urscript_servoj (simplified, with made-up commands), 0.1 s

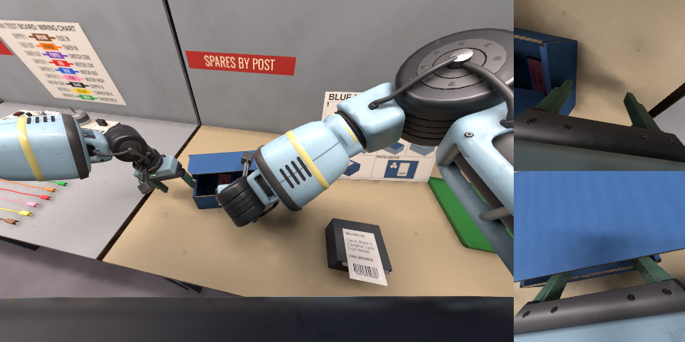R joints 129 -1 -122 111 -129 69 -59, 478 43 85, 67 7 -74, 10 -99 0, 105. L joints 126 51 -123 103 -82 53 49, 512 260 51, 12 -21 -97, -3 98 -22, 90. Torso joints 446. Base. Head 0 48. Camera 170 0 508, 67 0 -74, 0 -100 0
right: servoj([2.2551, -0.0098, -2.1323, 1.9407, -2.2482, 1.2108, -1.0254])
right: rq_move(13)
left: servoj([2.1926, 0.8944, -2.1386, 1.7923, -1.4327, 0.9309, 0.8498])
left: rq_move(46)
set_torso([0.446])
set_base([0.000, 0.000, 0.0000])
set_head([-0.0025, 0.8381])

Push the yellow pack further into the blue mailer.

right: servoj([2.2115, -0.0217, -2.1672, 1.8380, -2.2468, 1.1344, -1.0749])
left: servoj([2.1900, 0.8934, -2.1390, 1.7906, -1.4321, 0.9295, 0.8487])
